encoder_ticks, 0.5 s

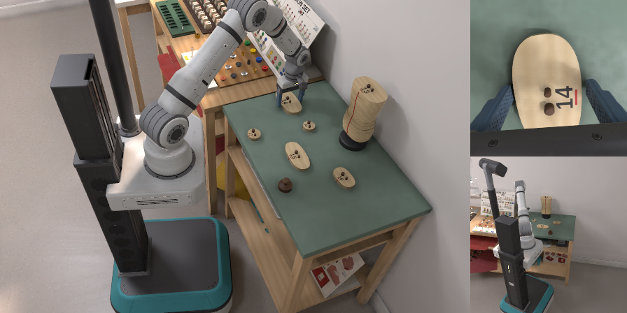R joints -38 49 94 0 38 110, 518 357 20, 0 0 -100, -95 -31 0, 85. Torso joints 486. Base. Camera 183 -897 1156, 6 65 -76, 100 -8 1
1616,2600,3115,2046,2478,3302,85,486,0,0,2048

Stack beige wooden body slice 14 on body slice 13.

1616,2607,3114,2046,2472,3302,64,486,0,0,2048
